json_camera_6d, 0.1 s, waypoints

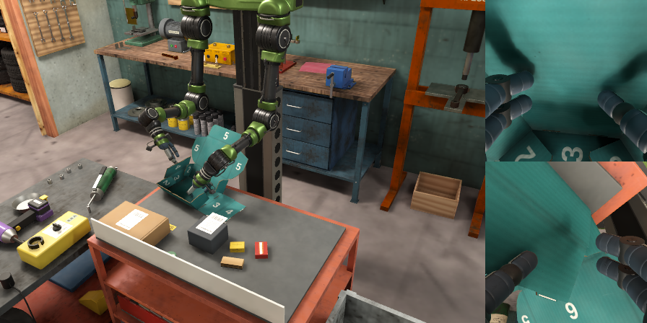R -322 -11 1985, 46 72 51, -20 -48 85, 51, tips 0 -34 145, 12 34 146, -12 34 146. L -207 142 1937, -22 52 82, -77 42 -48, 56, tips 0 37 146, 12 -36 147, -12 -37 147. Base. Camera 1968, -4 -86 -52
{"right": {"position": [-0.322, -0.011, 1.985], "rotation": [-0.866, 0.495, 0.077, -0.198, -0.480, 0.855], "gripper": 0.051, "thumb": [0.000, -0.034, 0.145], "index": [0.012, 0.034, 0.146], "middle": [-0.012, 0.034, 0.146]}, "left": {"position": [-0.207, 0.142, 1.937], "rotation": [0.591, 0.743, -0.313, -0.775, 0.415, -0.477], "gripper": 0.056, "thumb": [0.000, 0.037, 0.146], "index": [0.012, -0.036, 0.147], "middle": [-0.012, -0.037, 0.147]}, "base": [0.000, 0.000, 0.000]}

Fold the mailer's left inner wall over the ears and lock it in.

{"right": {"position": [-0.371, -0.035, 2.020], "rotation": [-0.864, 0.498, 0.075, -0.200, -0.477, 0.856], "gripper": 0.052, "thumb": [0.000, -0.036, 0.145], "index": [0.012, 0.033, 0.147], "middle": [-0.012, 0.033, 0.147]}, "left": {"position": [-0.206, 0.150, 1.945], "rotation": [0.594, 0.737, -0.322, -0.780, 0.430, -0.455], "gripper": 0.073, "thumb": [0.000, 0.052, 0.146], "index": [0.012, -0.040, 0.147], "middle": [-0.012, -0.037, 0.147]}, "base": [0.000, 0.000, 0.000]}
